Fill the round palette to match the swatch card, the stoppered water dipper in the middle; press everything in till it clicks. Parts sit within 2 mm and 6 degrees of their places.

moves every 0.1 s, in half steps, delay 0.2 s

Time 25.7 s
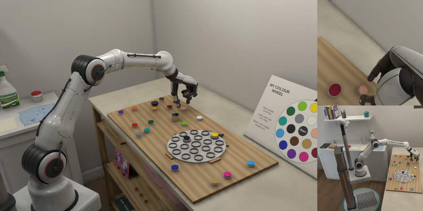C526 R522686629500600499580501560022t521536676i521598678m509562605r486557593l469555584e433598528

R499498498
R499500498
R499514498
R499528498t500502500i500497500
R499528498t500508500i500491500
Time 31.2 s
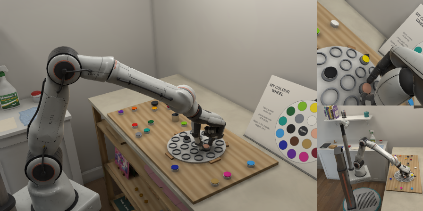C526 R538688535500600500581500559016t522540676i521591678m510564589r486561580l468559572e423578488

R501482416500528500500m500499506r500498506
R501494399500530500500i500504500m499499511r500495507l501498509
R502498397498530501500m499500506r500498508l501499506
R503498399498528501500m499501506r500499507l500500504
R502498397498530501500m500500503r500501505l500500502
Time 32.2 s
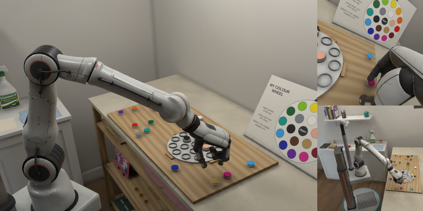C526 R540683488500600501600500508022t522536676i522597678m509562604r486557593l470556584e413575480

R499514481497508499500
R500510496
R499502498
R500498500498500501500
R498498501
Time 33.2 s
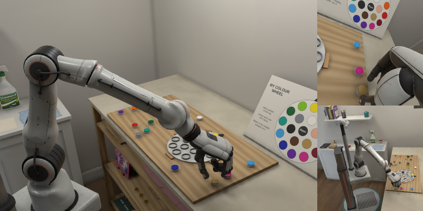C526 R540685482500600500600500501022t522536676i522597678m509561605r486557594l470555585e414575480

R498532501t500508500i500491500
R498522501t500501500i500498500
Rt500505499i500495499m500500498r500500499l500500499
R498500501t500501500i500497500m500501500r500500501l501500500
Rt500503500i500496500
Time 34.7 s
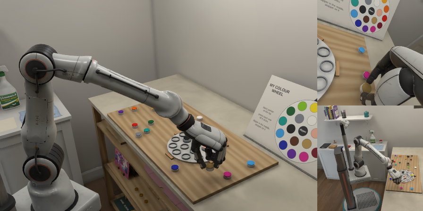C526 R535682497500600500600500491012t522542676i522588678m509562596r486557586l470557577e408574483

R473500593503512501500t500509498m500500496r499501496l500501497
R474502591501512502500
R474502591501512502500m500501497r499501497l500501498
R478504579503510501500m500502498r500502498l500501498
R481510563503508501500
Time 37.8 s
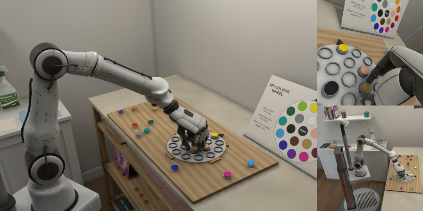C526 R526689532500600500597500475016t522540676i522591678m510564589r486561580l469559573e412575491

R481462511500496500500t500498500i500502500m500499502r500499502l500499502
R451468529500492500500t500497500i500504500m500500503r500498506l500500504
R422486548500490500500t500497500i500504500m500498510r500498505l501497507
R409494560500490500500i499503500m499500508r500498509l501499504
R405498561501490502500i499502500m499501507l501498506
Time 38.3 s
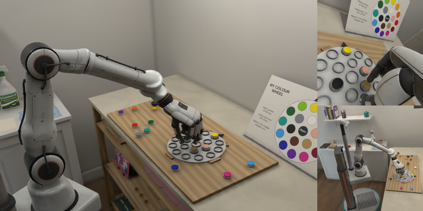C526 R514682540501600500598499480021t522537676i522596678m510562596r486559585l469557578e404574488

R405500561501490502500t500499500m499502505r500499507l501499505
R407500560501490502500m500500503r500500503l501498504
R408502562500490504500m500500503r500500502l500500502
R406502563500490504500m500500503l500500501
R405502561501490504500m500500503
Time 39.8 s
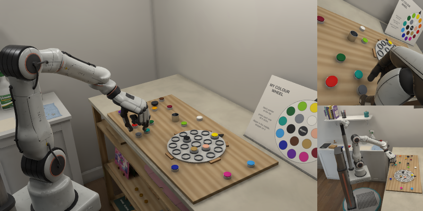C526 R466685572500600500600500498023t521536676i521598678m509562605r486557594l470556585e394573484

hold
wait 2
R501498497
hold
R501500497
hold
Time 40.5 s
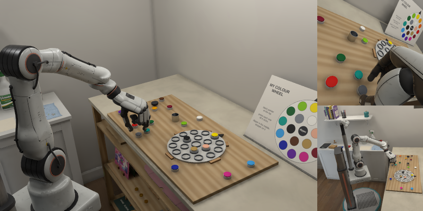C526 R466685572500600500600500498023t521536676i521598678m509562605r486557594l470556585e394573484

hold
hold
R500516500
R500530500t500502500i500498500
R502530499t500507500i500493500
R501520497t500511500i501489500
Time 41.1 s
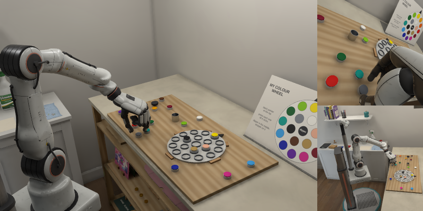C526 R467689572500600500600500498022t521536676i521598678m509562605r486557594l470556585e395573486

Rt500501500i500499500
R499500498t500504499i500495499m500500498r500500498l500500498
Rt501507498i501492498m500499495r500500496l501500496
Rt501510498i501490498r500500496
R499492498m500500495r500500496l501501496
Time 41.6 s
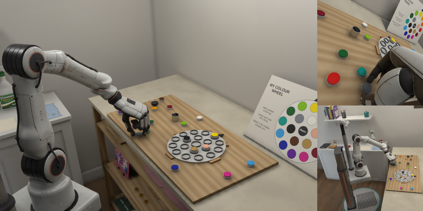C526 R467691572500600500600500498012t522543676i522590678m509562603r486557592l470556583e396573487

R502482499t501510498m500500495r500500496l501501496
R509464497500502500500r500500496
R523454493500504500500m500500496r500501496l500501497
R555460486500504500500t500509498m500500496r500501496l500501497
R585476481500506500500
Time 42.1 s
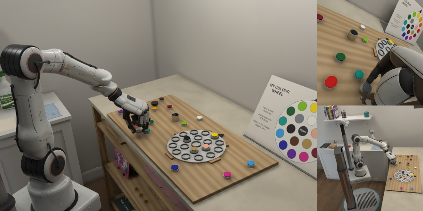C526 R469685571500600500600500497011t522544676i522590678m509561596r486557586l470557577e395573485

R602488477500508500500m500500496r499501496l500501497
R606496475500508500500
R604498476499508498500m500501497r499502498l500501498
R604498476499508496500
R604498476500508496500m500502498r500502499
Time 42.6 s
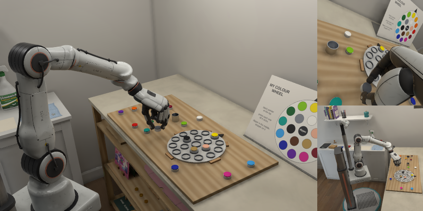C526 R497681565499600500599501490011t521544676i522590678m509562590r486559580l469559573e402574491

R604500476501508497500
R602500477501508497500
R600500477500508496500
R589504480499508496500
R569508485499506496500
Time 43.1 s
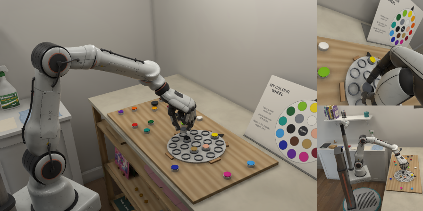C526 R523682559498600500599502484012t521544676i522590678m509564589r486560580l469559573e415577499

R540514492500504496500
R515514494
R504508499
hold
hold
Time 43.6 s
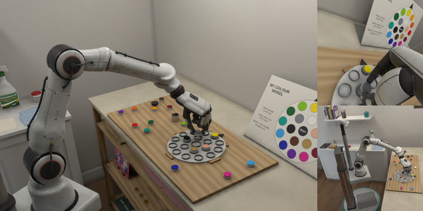C526 R533685557499600500598501480012t521544676i522590678m509564589r486560580l469559573e422580502

R497498499
hold
hold
R497498499
R496498500
hold
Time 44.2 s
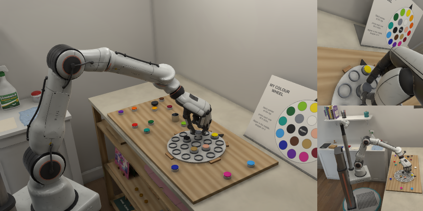C526 R533685557500600500598500480012t521544676i522590678m509564589r486560580l469559573e422580502

hold
R499498498
hold
R497502499t502514496i502486496m500500501
R496512500t503520494i503480494
R496518500t503521493i503480493
R497518499t502521494i503479493r500501499
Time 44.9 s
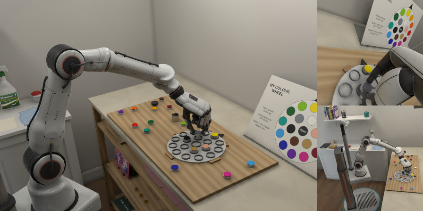C526 R532687557500600500598500480011t522545676i522589678m510564589r486560580l469559573e422580502

R499518498
R499518496
R497520497
R497528497
R495530498
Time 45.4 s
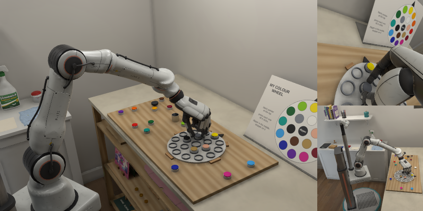C526 R533690557501600500598499481010t521545676i522589677m510564589r486561580l469559573e423581503

hold
hold
R497512497t502516496i503484496
R497500497t501505499i501495499
R499496498t500499500i500501500
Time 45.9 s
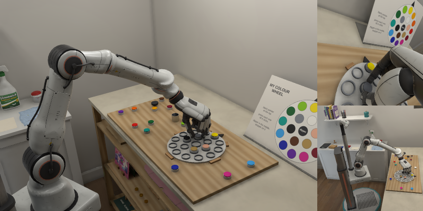C526 R533690557501600500598499480011t522544676i522589678m510564590r486561580l469559573e423581503

R499496498
R497492499t500499500i500501500
R498486501t500498500i500502500
R500470506500494500500
R502460516500486500500
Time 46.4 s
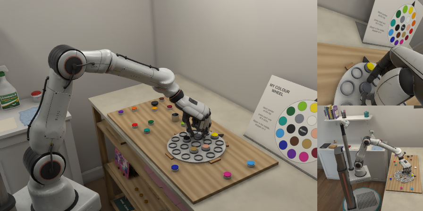C526 R532688557500600500598500481015t522542676i522592678m510564590r486561580l469559573e423581503

R506468551500478500500t500495500i500503500m500501504r500497504l501498505
R511484586500474500500m500498509r500497509l500498505
R513496604500474500500t500496500i500503500m500499506r500499507l501497505
R515498608502472499500i499502500m499498509r500499504l501499506
R515498608502472499500m499499508r500500503l501499506
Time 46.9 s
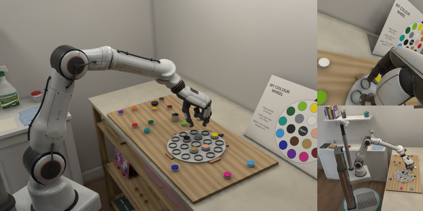C526 R535682574500600499600500500021t521537676i522596678m510562597r486558587l469557578e426583508

R513500604502472499500l500500505
R512504589504476499500r500500503
R509506571504480499500m500501502r500500503l500500502
R505510541504486499500
R502512516504492499500r500499502
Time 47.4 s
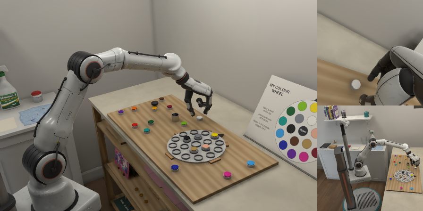C526 R539684601500600498597501525022t521536676i521598678m509561605r486558592l469556584e435593519

R501508504r500499502
R500502500
hold
hold
R499514498
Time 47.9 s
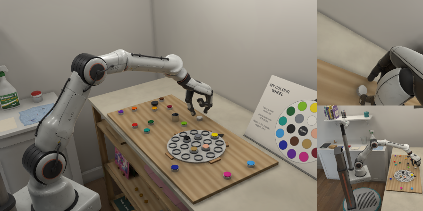C526 R539686602500600500596500527022t521536676i521598678m509562605r486557594l469556585e435594520

R499530498t500502500i500498500
R497532499t500507500i500492500
R497518499t500510500i501489500
R499508498t500502500i500498500m500500499r500500499l501500499
R499502498t500506499i500495499m500500497r500501497l501500497
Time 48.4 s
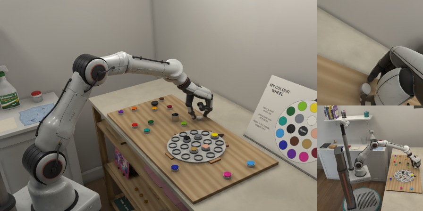C526 R539692602500600500596500527012t521543677i522591678m509562605r486557594l469556585e436595521

Rt501509497i501492497m500499495r500500496l501501496
R499498498t501509498m500500495r500500496
R499492498t501509498i501492498m500500495r500500496l501501496
R499482498m500500495r500500496
R498464490500504500500m500500496r499500496l500501497
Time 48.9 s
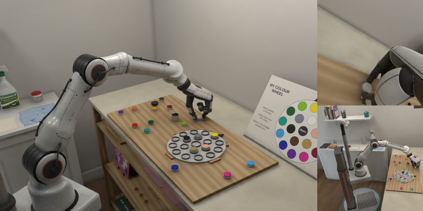C526 R539691602500600500596500527011t522544676i522590677m509562599r486557588l470557580e436595521

R500452477500508500500m500500496r499501496l500500497
R502456444500512500500m500500496r500501496l500501497
R504472413500516500500
R505486400500516500500m500500496r500501497l500501497
R505494398500516500500
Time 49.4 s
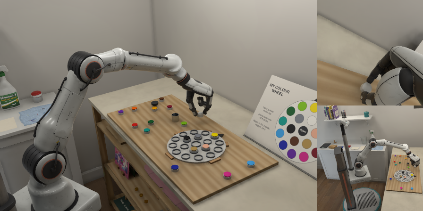C526 R540682591500600500598499518011t522544676i522590678m509562593r486558583l470558575e432589514

R504500396499516503500m500501497r499502498l500501497
R504500396499516503500
R504500396498518501500
R505500400498516501500t500508498i501491498m500501499r500502499
R504504413498514501500
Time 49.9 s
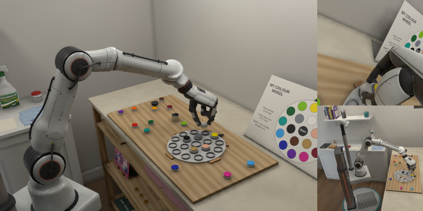C526 R541682561500600501600500502011t522544676i522590678m509563589r486560580l469559572e426582503

R502508431498512501500
R501512457496508500500
R499514481497506499500
R499510496498502501500
hold
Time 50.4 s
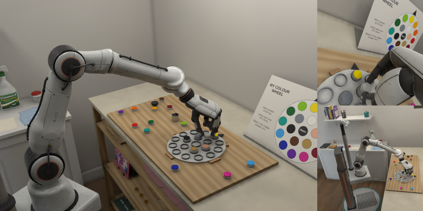C526 R542684548500600501600500494012t521544676i522590678m509564588r486561580l469559572e424580498

hold
hold
R497506499t501514497i502486496m500500502l500500501
R497516499t502520494i503480493
R497520499i503479493m500500501
R497518499t502521493i504478493
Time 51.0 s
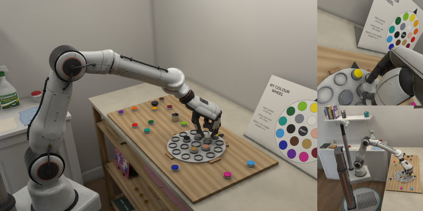C526 R542686548500600500600500494011t521544676i522590678m510564589r486561580l469559572e425581499

R497518499l501500500
R497518499t502521494m500501499
R497524497
R495532498
hold
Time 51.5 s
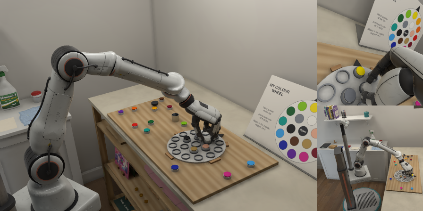C526 R542690548501600500600500494011t521545676i522589677m510564589r486561580l469559572e426581499

hold
hold
R497514497t501511497i501489497
R497500499t499500500i500499500
R499498498t500499500i500501500
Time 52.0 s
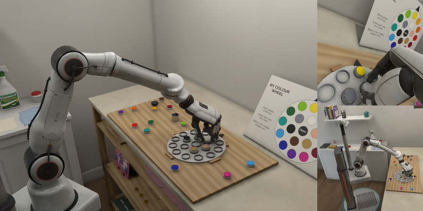C526 R542690548501600501600499494011t521545676i522589677m510564589r486561580l469559572e426581499

R499496498t500499500i500501500
R497492499t500499500i500502500
R497486499t500498500i500502500
R496470501500492500500
R493454511500482500500t500497500i500501500m500499502r500499501l500499501
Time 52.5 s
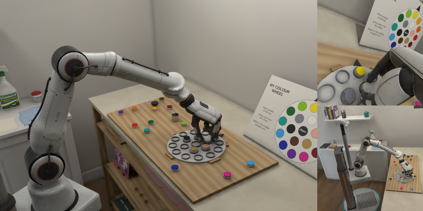C526 R541689548500600500600500494015t521542676i522592678m510564589r486561580l469559572e426581499

R480456544500472500500t501496500i500503500m500499507r500497504l501497504
R467474576500466500500t500496500m500497510r500498504l501497508
R460488594500466500500i499503500m499498510r500498509l500499506
R457494597502466499500t500498500m499501506l500499504
R455498598502464499500m499502505r500500505l501500502
